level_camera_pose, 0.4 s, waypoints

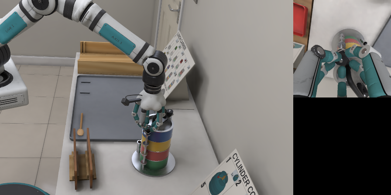R 78 770 1037, 0 100 -1, 49 1 87, 26, tips 0 -15 142, 22 -7 147, 14 19 147, -14 19 147, -22 -7 147. Base. Camera 997, 5 53 85, 100 -9 0
R519692509500600499549501587026t500500500i500500500m500500500r500500500l500500500 B500500500

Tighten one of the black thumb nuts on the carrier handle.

R519696509500600500547500588025t500493506i492503500m497497500r502499500l503501500
